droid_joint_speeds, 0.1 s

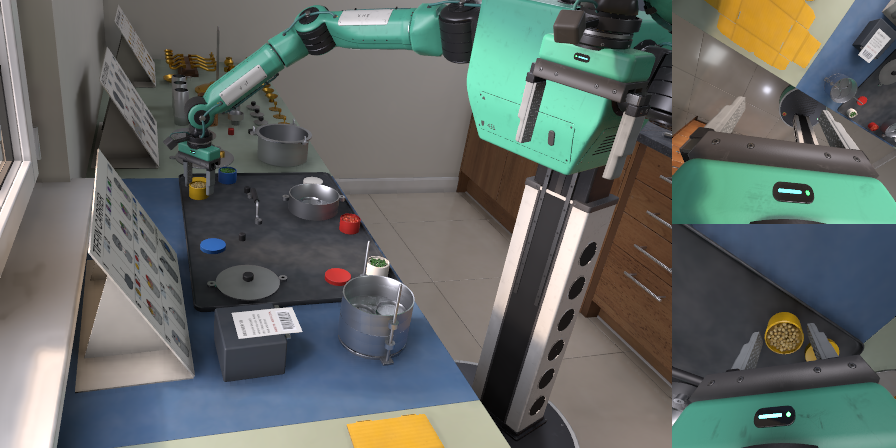R joints 67 70 -108 58 -73 52 -38, 493 -721 796, 0 0 -100, 36 -93 0, 67. L joints 112 59 -87 104 -73 107 -132, 531 330 1287, 0 0 -100, 0 -100 0, 110. Torso joints 735. Base. Camera 1168 691 1504, -57 -68 -46, -80 60 10

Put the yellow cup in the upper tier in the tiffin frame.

[0.00, 0.00, 0.00, -0.01, 0.01, 0.00, -0.01, 0.75, 0.00, 0.00, 0.00, 0.00, 0.00, 0.00, 0.00, 0.00, 0.000, 0.000, 0.000, 0.00]
